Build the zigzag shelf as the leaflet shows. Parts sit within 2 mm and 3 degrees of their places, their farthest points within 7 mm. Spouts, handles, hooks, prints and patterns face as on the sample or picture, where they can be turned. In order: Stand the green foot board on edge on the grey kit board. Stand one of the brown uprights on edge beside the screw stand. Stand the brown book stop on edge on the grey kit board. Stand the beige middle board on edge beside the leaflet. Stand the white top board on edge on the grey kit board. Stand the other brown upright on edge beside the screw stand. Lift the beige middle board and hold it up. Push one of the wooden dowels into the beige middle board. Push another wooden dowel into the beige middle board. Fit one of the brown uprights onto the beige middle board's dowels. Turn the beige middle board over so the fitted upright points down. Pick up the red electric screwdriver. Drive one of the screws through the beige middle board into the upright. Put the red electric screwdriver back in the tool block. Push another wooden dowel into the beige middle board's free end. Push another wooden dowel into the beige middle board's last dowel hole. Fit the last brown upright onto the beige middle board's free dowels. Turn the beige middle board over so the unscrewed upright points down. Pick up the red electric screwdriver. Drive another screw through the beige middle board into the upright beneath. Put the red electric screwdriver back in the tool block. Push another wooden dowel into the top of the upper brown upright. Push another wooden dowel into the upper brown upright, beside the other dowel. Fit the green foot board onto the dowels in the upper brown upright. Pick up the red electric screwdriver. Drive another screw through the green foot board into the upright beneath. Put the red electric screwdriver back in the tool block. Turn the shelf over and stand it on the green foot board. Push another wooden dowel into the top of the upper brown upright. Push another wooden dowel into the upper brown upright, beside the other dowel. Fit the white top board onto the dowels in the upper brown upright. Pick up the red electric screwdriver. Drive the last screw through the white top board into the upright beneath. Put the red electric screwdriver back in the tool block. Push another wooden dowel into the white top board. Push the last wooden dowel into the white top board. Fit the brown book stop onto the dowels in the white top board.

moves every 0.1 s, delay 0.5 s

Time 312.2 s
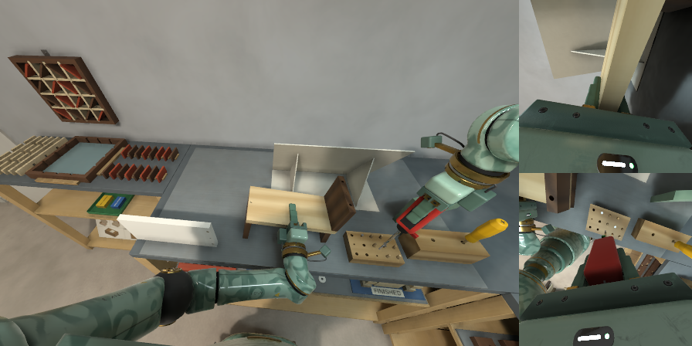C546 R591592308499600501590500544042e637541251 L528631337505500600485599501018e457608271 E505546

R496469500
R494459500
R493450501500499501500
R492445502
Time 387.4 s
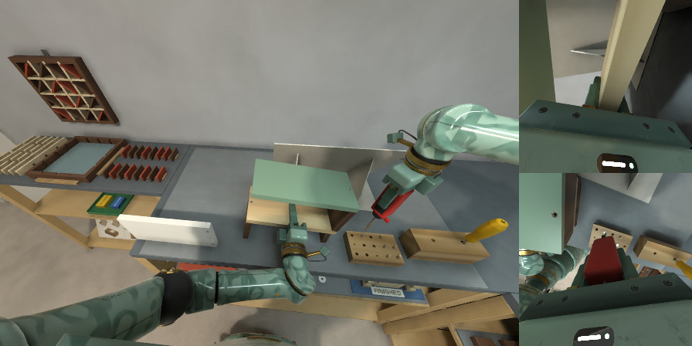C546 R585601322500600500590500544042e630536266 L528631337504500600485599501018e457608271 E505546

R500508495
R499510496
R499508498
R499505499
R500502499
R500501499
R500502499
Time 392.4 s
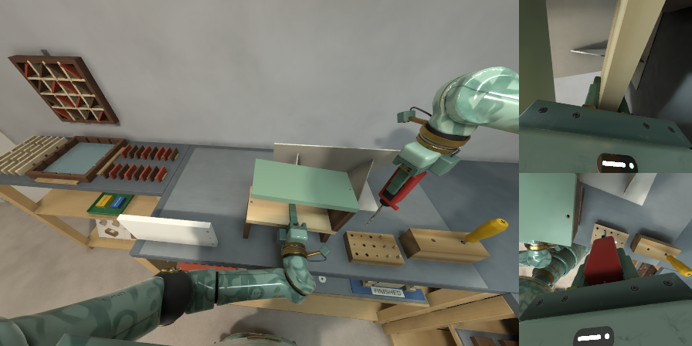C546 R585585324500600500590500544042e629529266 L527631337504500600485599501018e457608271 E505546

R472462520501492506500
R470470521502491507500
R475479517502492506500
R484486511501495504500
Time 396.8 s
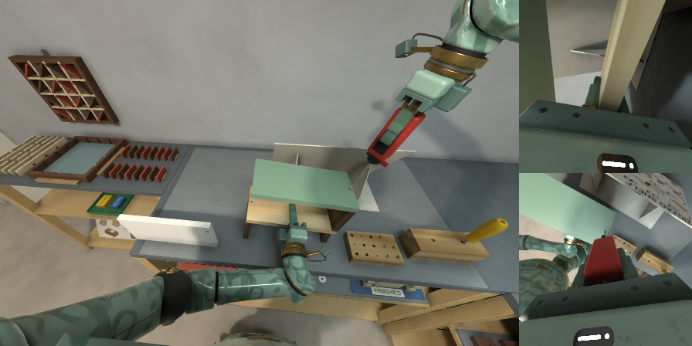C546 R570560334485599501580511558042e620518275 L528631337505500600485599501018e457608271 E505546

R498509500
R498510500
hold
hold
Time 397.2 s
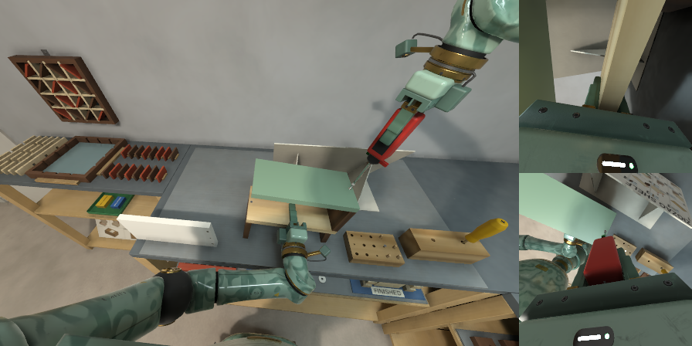C546 R570560334486599501580511559042e620518275 L528631337505500600485599501018e457608271 E505546

R499510500
hold
hold
R498510500
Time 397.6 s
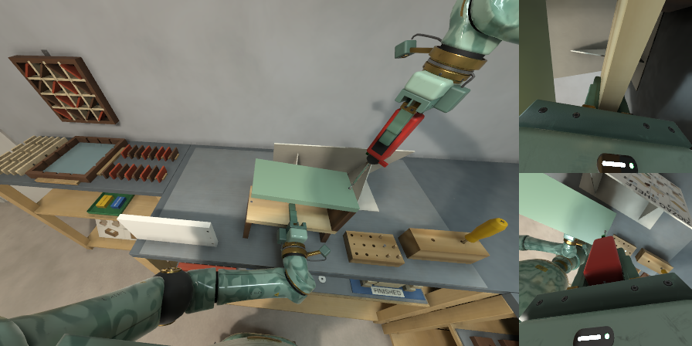C546 R570560334486599502580510559042e620519275 L528631337505500600485599501018e457608271 E505546

hold
hold
hold
R499510500
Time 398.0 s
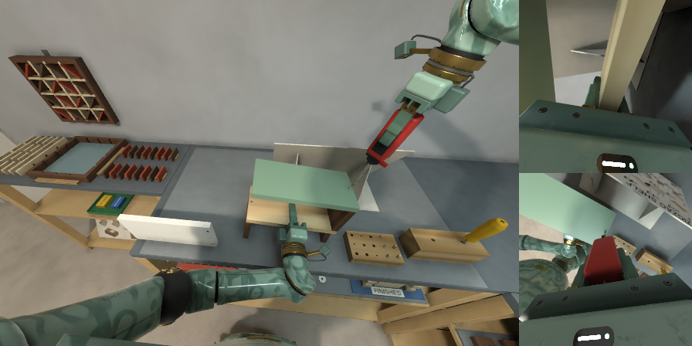C546 R570561334486599501580511559042e620519275 L528631337505500600485599501018e457608271 E505546

hold
hold
R498510500
hold
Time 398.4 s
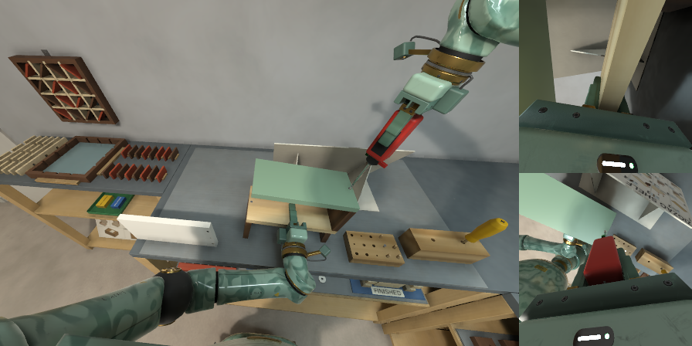C546 R570561334486599501580510559042e620519275 L528631337505500600485599501018e457608271 E505546

hold
R499510500
hold
hold
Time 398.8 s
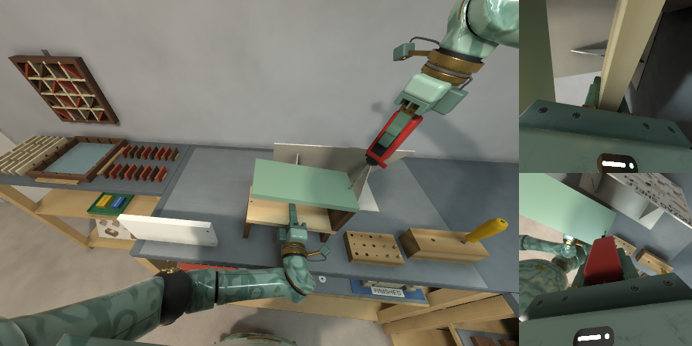C546 R570562334486599501580511559042e620519275 L528631337505500600485599501018e457608271 E505546

R498510500
hold
hold
R499510500
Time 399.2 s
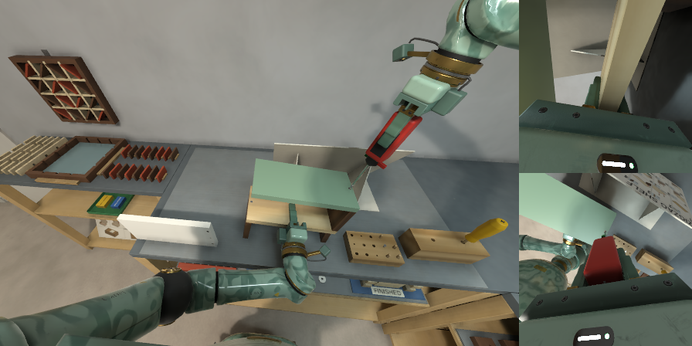C546 R570562334486599501580511559042e620519275 L528631337505500600485599501018e457608271 E505546

hold
R499510500
R498510500
hold
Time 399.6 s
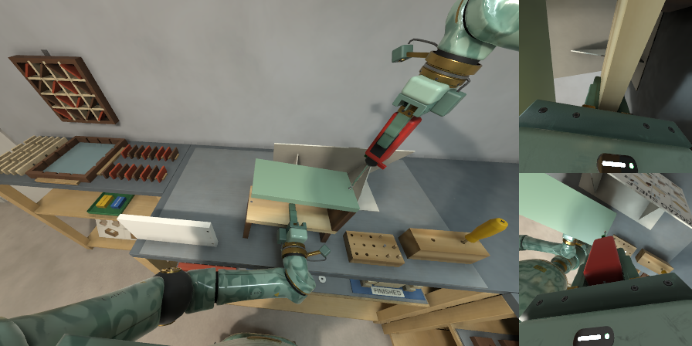C546 R570562334486599501580510559042e620519275 L528631337505500600485599501018e457608271 E505546

R498510500
R499510500
R499510500
hold
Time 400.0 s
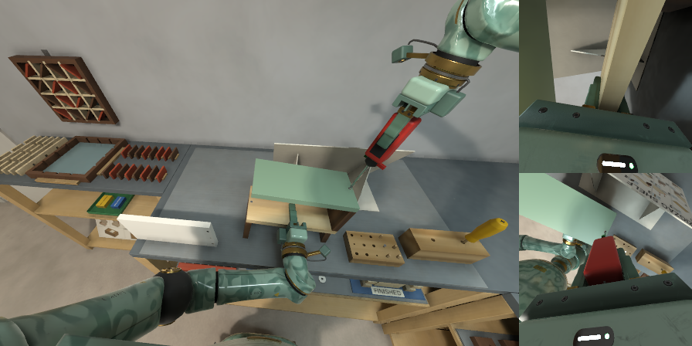C546 R570562334486599501580510559042e620520275 L528631337505500600485599501018e457608271 E505546

R498510500
hold
R499510500
R499510500
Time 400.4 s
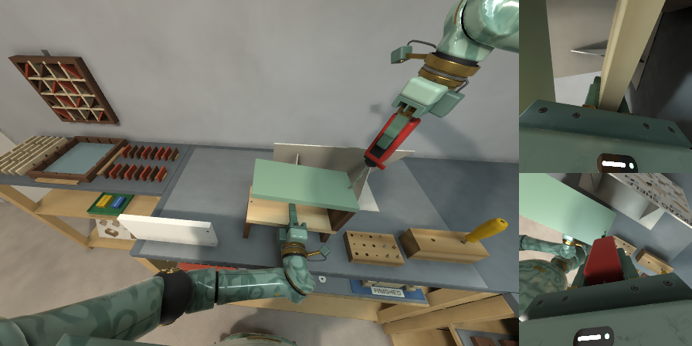C546 R570563334486599501580510559042e620520275 L528631337505500600485599501018e457608271 E505546

hold
R498510500
hold
R499510500
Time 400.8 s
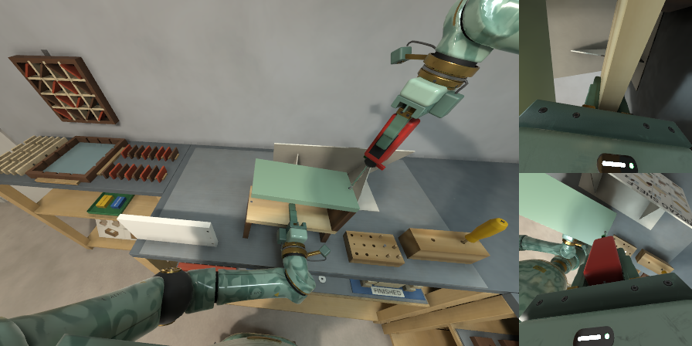C546 R570563334486599501580511559042e620520275 L528631337505500600485599501018e457608271 E505546

R499510500
hold
R498510500
hold
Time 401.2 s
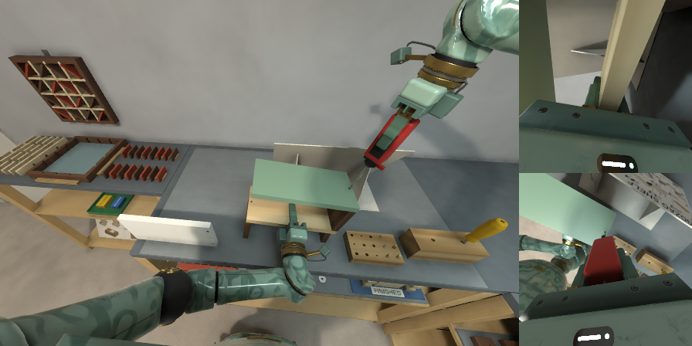C546 R569563334486599501580510559042e620520275 L528631337505500600485599501018e457608271 E505546

R499510500
R499510500
hold
R499510500
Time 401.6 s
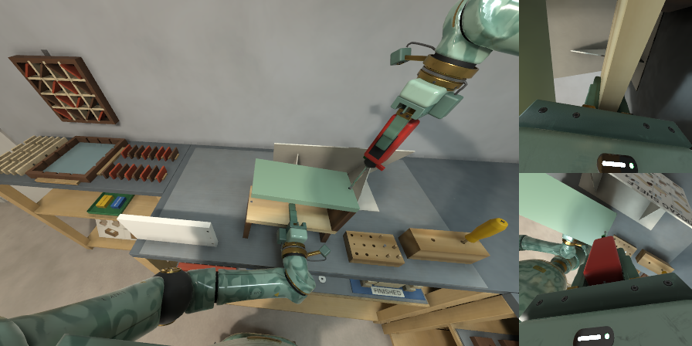C546 R569563334486599501580511559042e620520275 L527631337505500600485599501018e457608271 E505546

hold
R499510500
hold
hold
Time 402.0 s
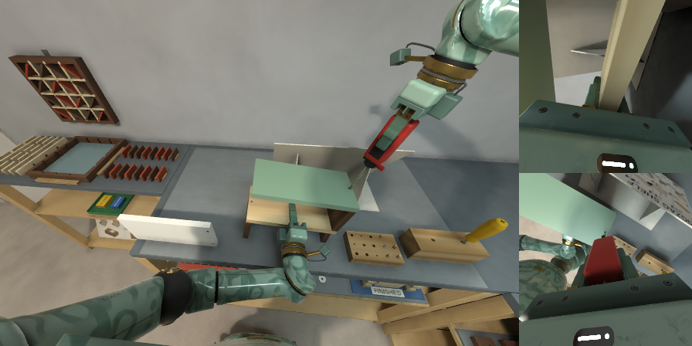C546 R569564334486599501580511560042e620520275 L528631337505500600485599501018e457608271 E505546

hold
R498510500
hold
hold
